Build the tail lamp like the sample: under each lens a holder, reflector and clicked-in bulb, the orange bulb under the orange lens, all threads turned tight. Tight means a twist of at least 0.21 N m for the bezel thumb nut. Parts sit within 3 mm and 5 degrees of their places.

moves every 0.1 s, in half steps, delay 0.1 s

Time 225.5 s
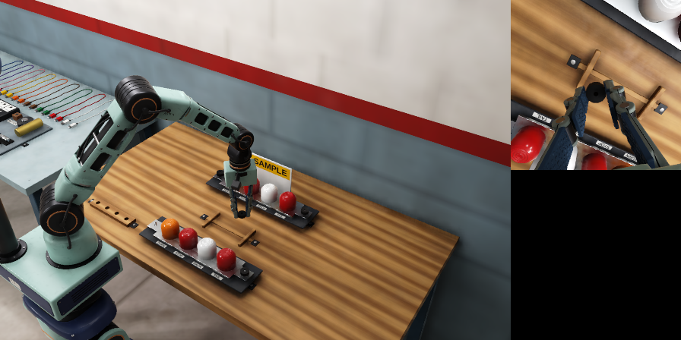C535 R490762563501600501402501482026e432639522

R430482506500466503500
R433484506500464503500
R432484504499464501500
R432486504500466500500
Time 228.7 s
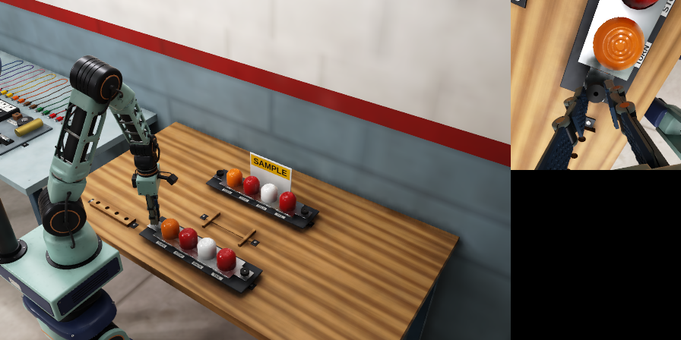C535 R419772568500600500502500400026e411627523

hold
hold
R500506500
R500512500
R500510500
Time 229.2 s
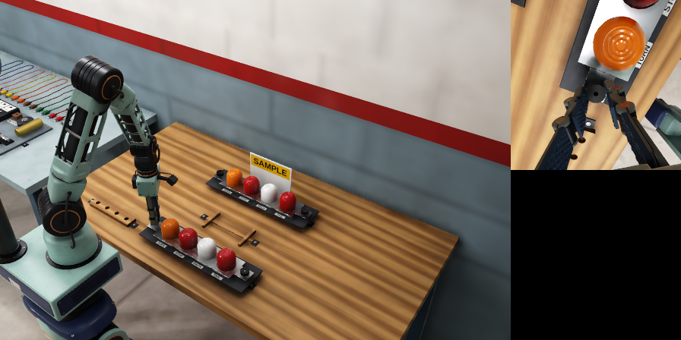C535 R419773568500600500502500400026e411627524

R500506500500506500500
R500504500500544500500
R501502501500584500500
R501502501500602500500
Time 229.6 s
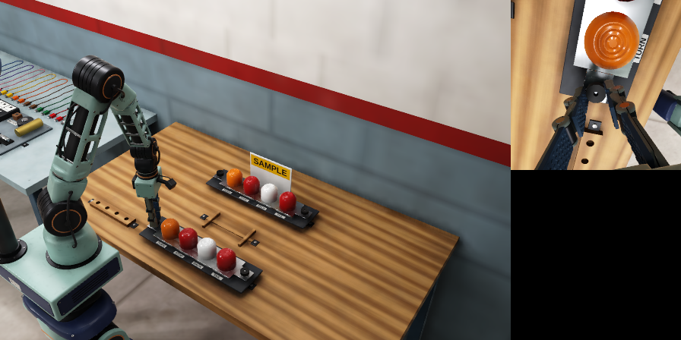C535 R419774568500600500480500402026e411628526

R501502501500604500500
R501502501500606500500
R501502501500606500500
R503502500499604501504
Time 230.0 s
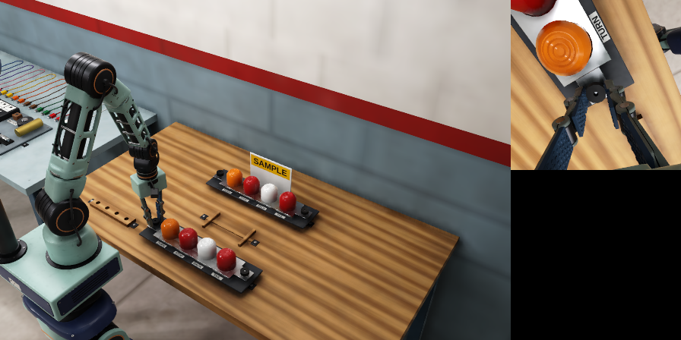C535 R419774568500600501411500454026e404627530

R503502500499604501500
R503502500500604500500
R503502500500606500500
R504502502500606500500
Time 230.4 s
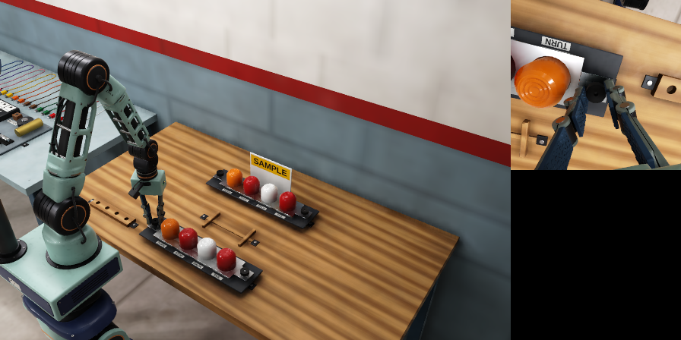C535 R419775568500600501405500530026e400626533

R504502502500606500500
R504502502499604501500
R504502502499606501500
R506502500500604500500
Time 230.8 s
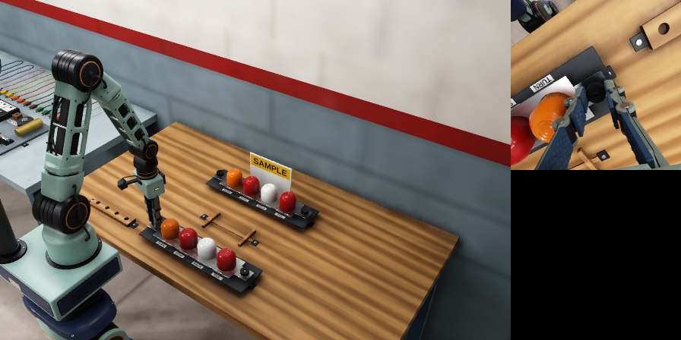C535 R419775568499600500447500585026e397627535

R504502499500604497500
R504502499499606499500
R504502499500606500500
R504502499499604499500
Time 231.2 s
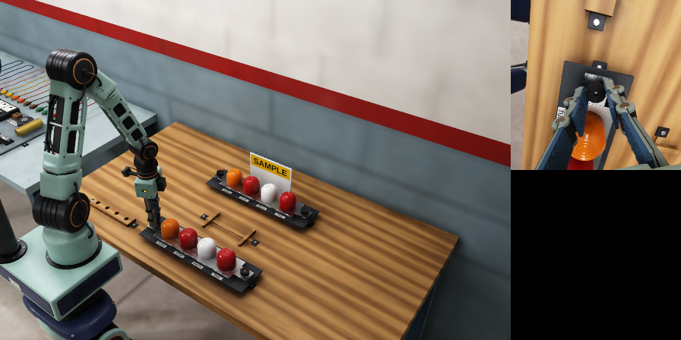C535 R419775568499600500523500597026e392627538

R504502499499604499500
R506502498499606499500
R506502498499606499500
R506502498499606499500
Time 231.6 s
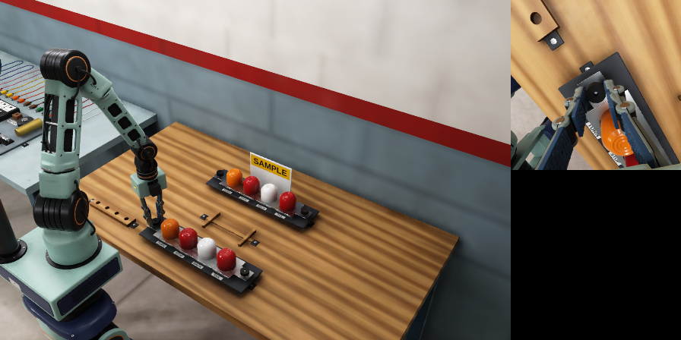C535 R419775568499600501590500543026e386628542

R506502498499604499500
R506502498499606499500
R506502498499604499500
R506502498500604500500
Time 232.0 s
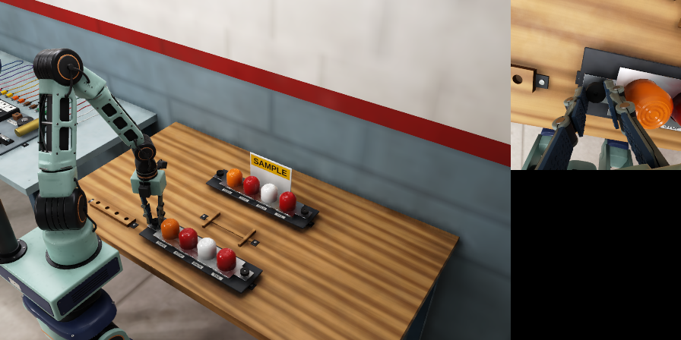C535 R419775568500600501597500475026e381629545

R506502498500598500500
R506502498497560500500
hold
hold
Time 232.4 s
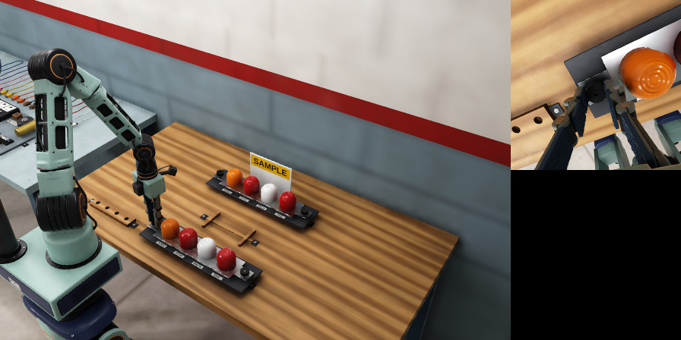C535 R419775568499600500569501427026e375631549

hold
R501500499500500500500
hold
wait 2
R500500500
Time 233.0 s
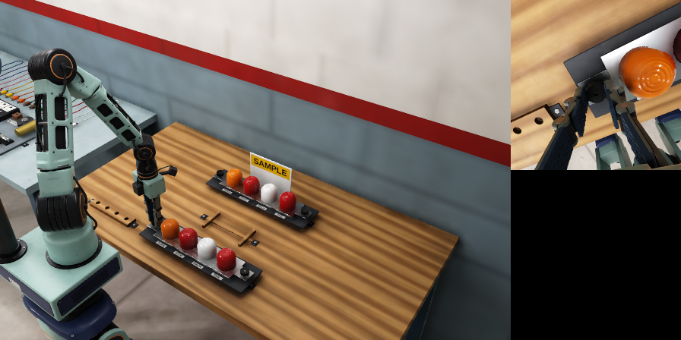C535 R419775568499600500568501427026e375631549

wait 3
R500500500500500500510
R500500500500500500509
hold
hold
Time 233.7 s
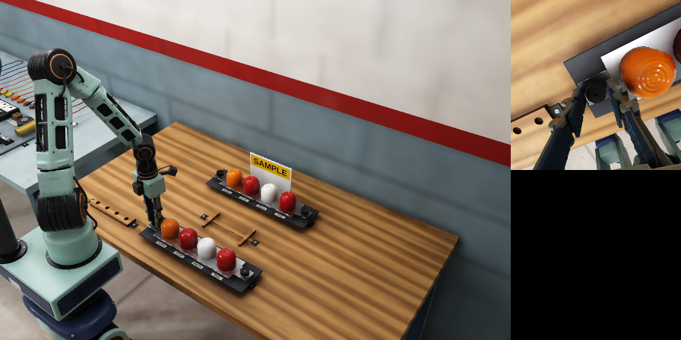C535 R419775569499600500568501427036e375631549

R500500500500490500500
R501500499500452500500
R503502497500414500500
R503502497500396500500
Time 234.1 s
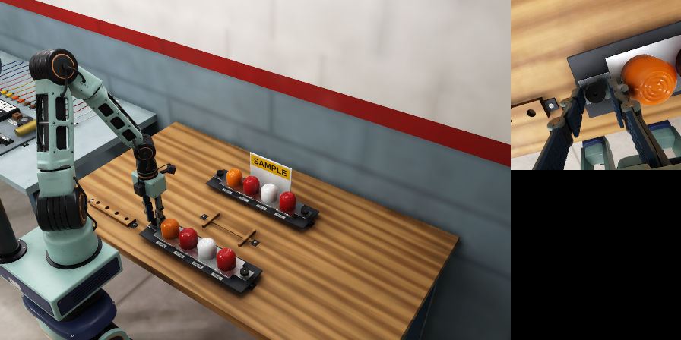C535 R419775568499600500584501446036e376631548

R501500499501394499500
R499500501500394500500
R500500500500394500500
R501500501500396500500
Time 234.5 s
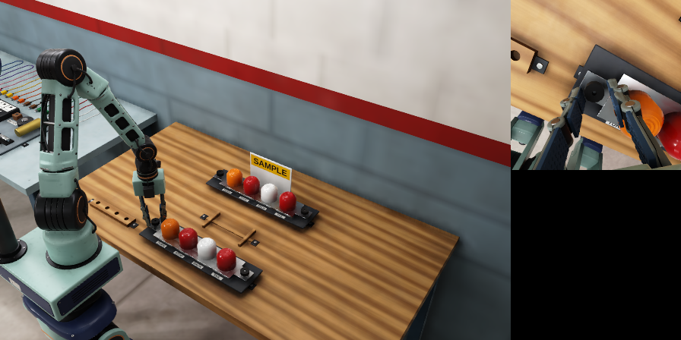C535 R419775568500600500597500523036e383629544

R500500500500396500500
R499500501500396500500
R500500500500396500500
R500500500500398500500
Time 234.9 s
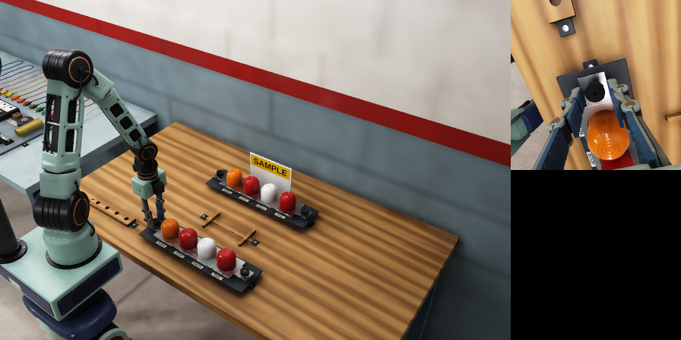C535 R419775568500600500551500586036e389628540

R500500500500396500500
R500500500500396500500
R500498500500396500500
R500498500500396500500
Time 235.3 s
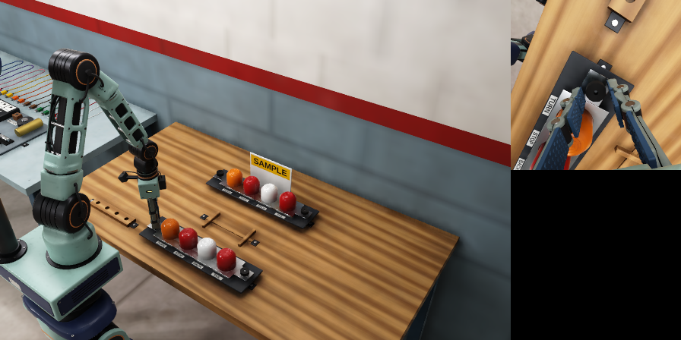C535 R419775568500600500474500596036e393627537

R500500500500396500500
R499502501500394500500
R500500500500396500500
R500500500500396500500
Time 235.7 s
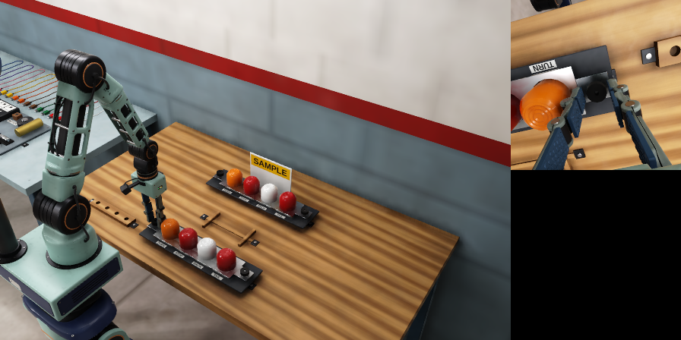C535 R419775568500600501412500548036e398627534

R500500500500396500500
R500500500500396500500
R500500500500396500500
R500500500500394500500
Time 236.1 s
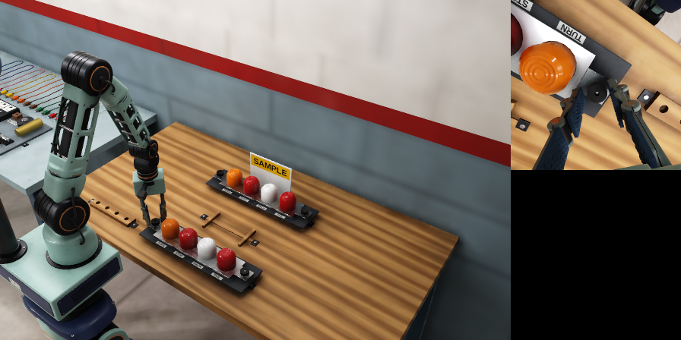C535 R419775568500600501404500471036e403627531

R499500501500396500500
R499500501500396500500
R500500500500398500500
R500500500500396500500
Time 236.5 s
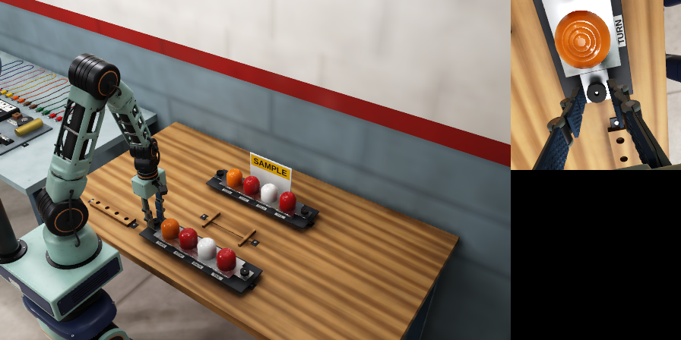C535 R419775568500600500454500411036e408628528

R499500499501396499500
R500500500501396499500
R500500500500396500500
R500500500500396500500
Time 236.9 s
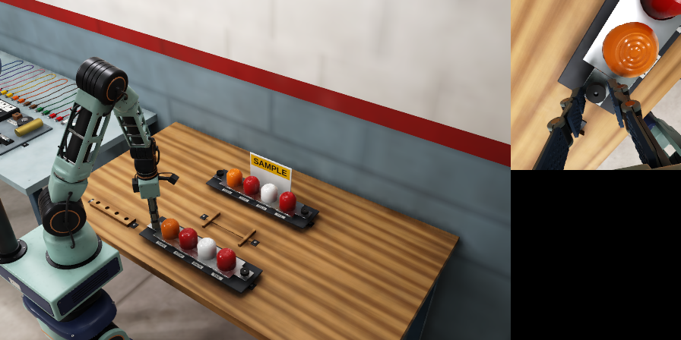C535 R419775568500600500532500405036e413629525

R500500500500396500500
R500500500500398500500
R500500500501404501500
R500500500501444501500
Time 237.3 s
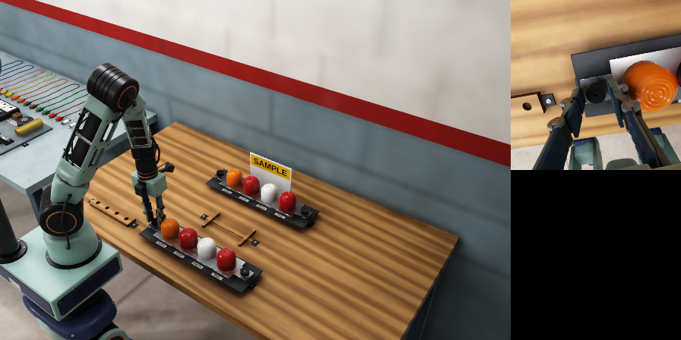C535 R419775568500600500590500456036e420631521

hold
hold
R500502500500502500485
hold
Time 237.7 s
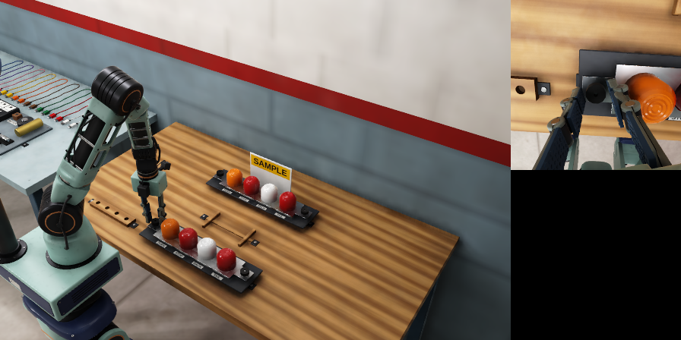C535 R419775568500600500596501471036e423632519

hold
hold
hold
R500498500500500500493
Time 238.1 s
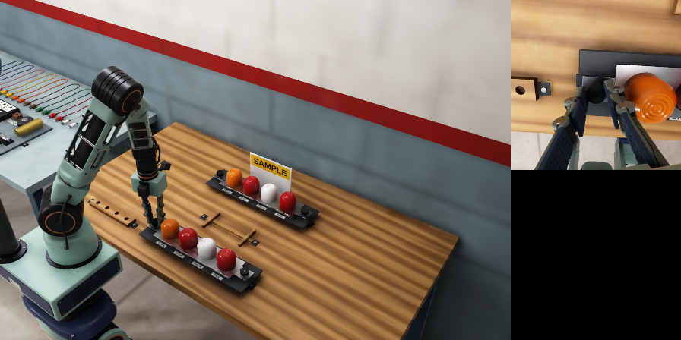C535 R419775568499600500595501470026e423632519

R500498500500510500500
R500500500500548500504
R500500500500586500500
R500500500500602500500
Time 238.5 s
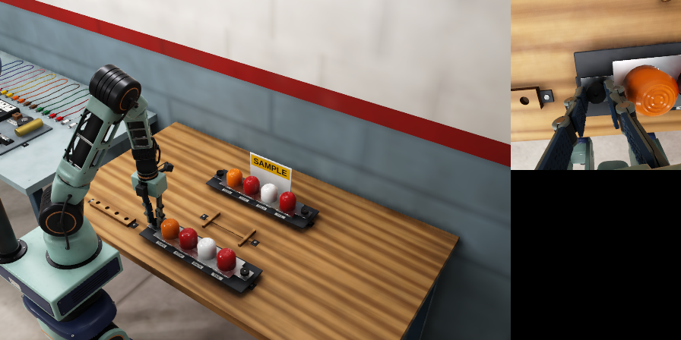C535 R419775568500600501580501440026e420631521

R500500500499606501500
R500500500499604501500
R500500500499604501500
R500500500499604501500
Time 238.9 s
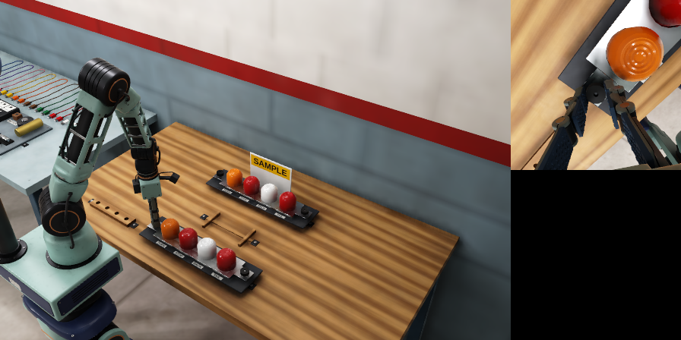C535 R419775568500600501522501402026e415629524

R500500500499604501500
R500500500499604499500
R501500501497606500500
R501500501499604501500
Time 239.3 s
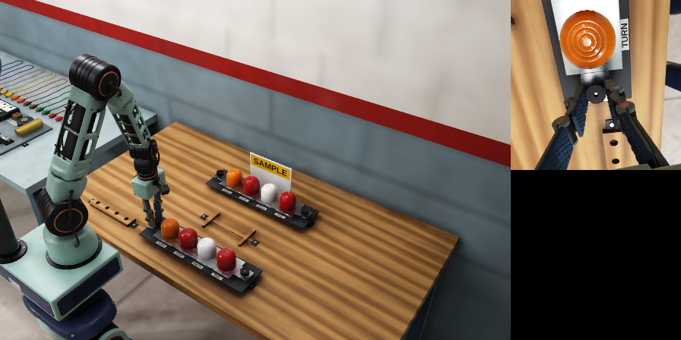C535 R419775568500600501445501416026e409628528

R501500501500604500500
R501500501500606500500
R501500501500604500500
R503500503499604501500
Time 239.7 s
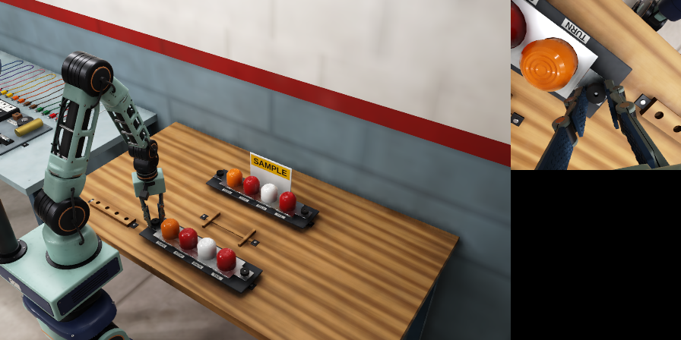C535 R419775568500600501402500482026e404627531

R503500503499602501500
R504500502500602500500
R504500502500604500500
R504500502500606500500
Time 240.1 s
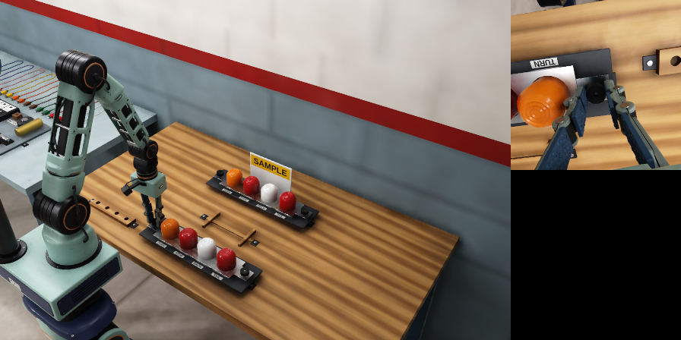C535 R419775568500600500418500557026e399627534

R504500502501604499500
R506500500501606499500
R506500500500604500500
R506500500500604500500
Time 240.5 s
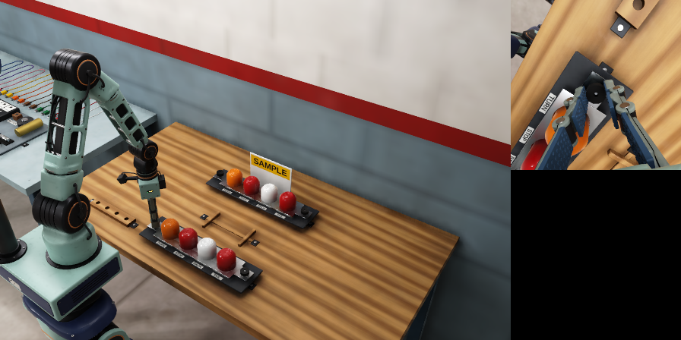C535 R419775568499600500493500600026e393627538

R506500500500606500500
R507500499499606499500
R506500498499604499500
R506500498499604499500
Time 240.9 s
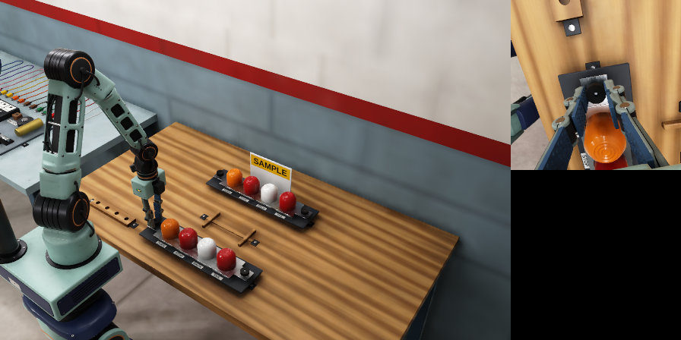C535 R419775568499600501560500580026e390627540

R506500498499604499500
R506500498499604499500
R506500498497604500500
R506502498497604500500
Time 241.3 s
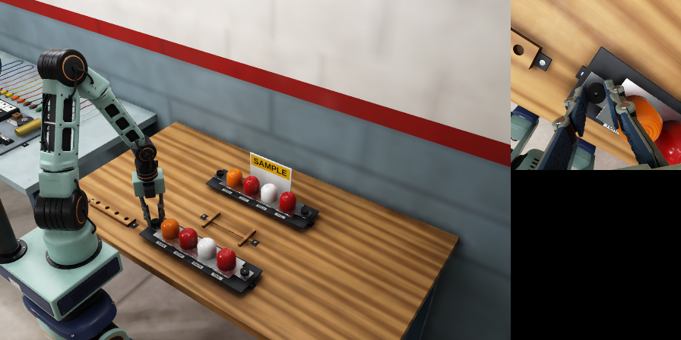C535 R419775569500600501600500504026e383629544

R504502496499606499500
R504502496499606499500
R504502496500594500500
R504500496500556500500
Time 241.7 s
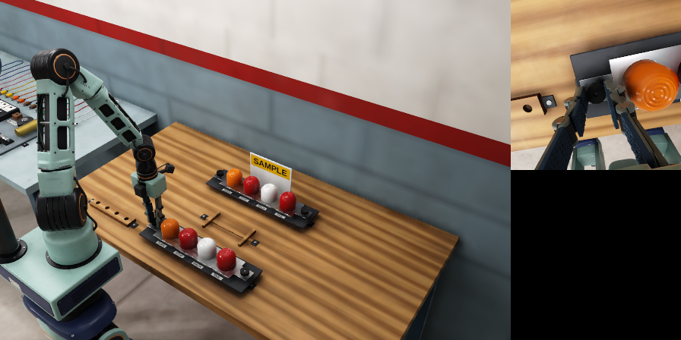C535 R419775569500600501579501439026e378630547

hold
hold
R500500500500500500500
hold
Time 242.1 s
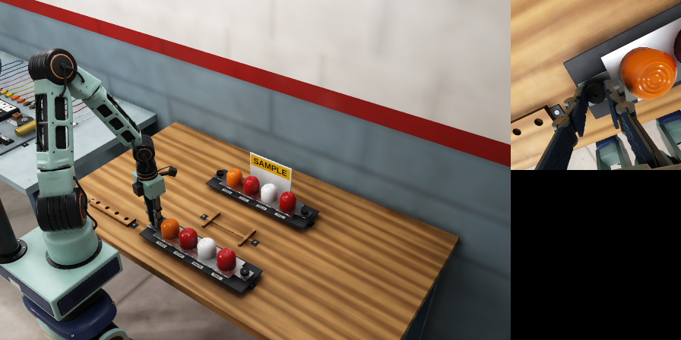C535 R419775569500600501568501427026e375631549

hold
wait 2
R501500499500500500510
R501500499500500500509
hold
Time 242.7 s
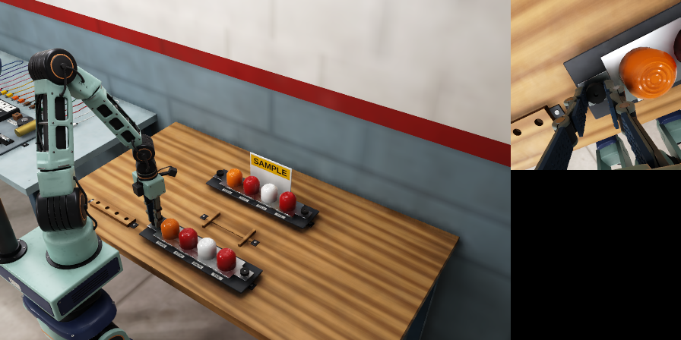C535 R419775569500600501568501427030e375631549

hold
R500500500499478501500
R501500499497436500500
R501502499499408499500
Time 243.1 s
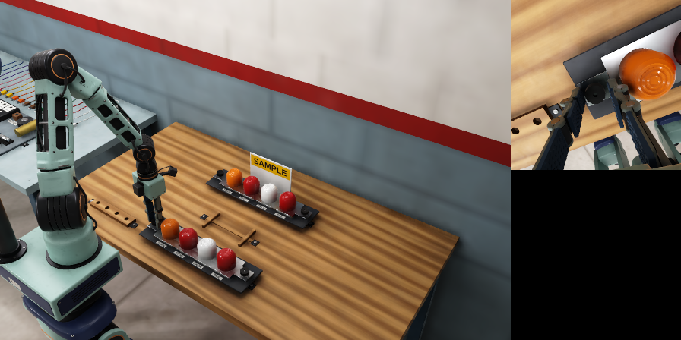C535 R419775568500600501573501431036e376631549

R501500499500398500500
R499500499500396500500
R500500500501396501500
R500500500500396500500
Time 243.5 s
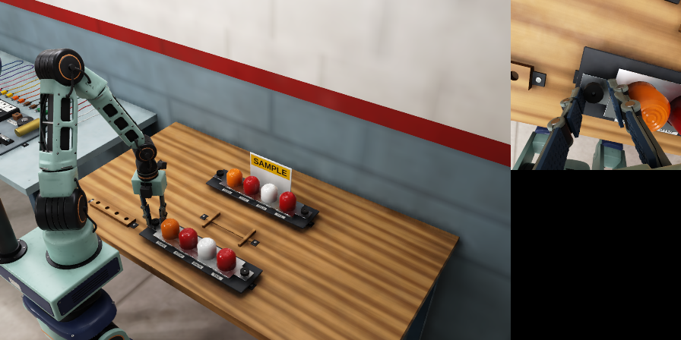C535 R419775568500600500600500500036e382629545

R501500501500396500500
R499500501500396500500
R500500500500398500500
R500500500500398500500
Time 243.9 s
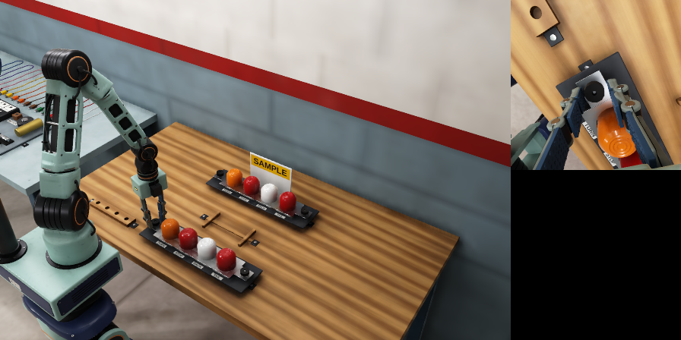C535 R419775568500600500562500578036e389628541

R500500500500396500500
R500500500500396500500
R499500499500396500500
R500500500500394500500
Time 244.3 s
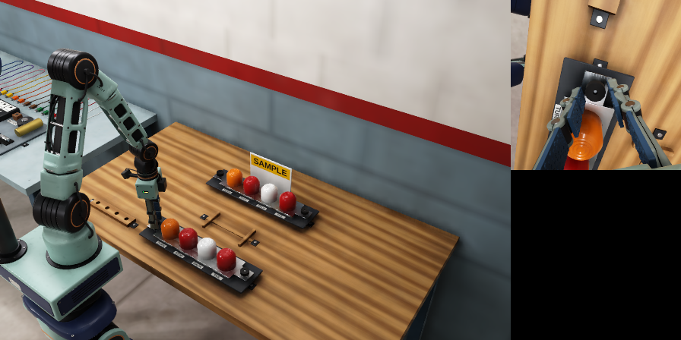C535 R419775568500600500488500599036e394627537

R500498500500396500500
R499498501500396500500
R499500501500396500500
R500500500500398500500
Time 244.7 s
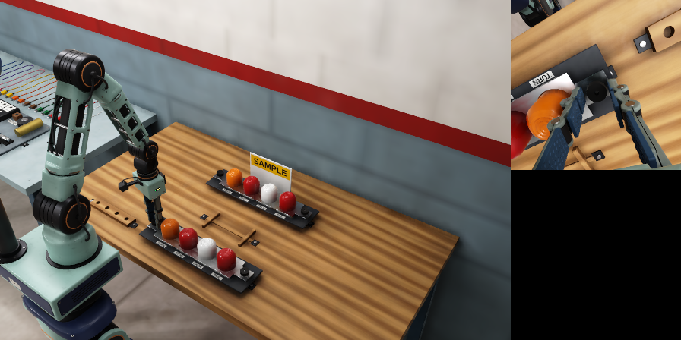C535 R419775568500600500426500567036e398627535

R500500500500394500500
R500500500500396500500
R500500500500396500500
R500500500500396500500
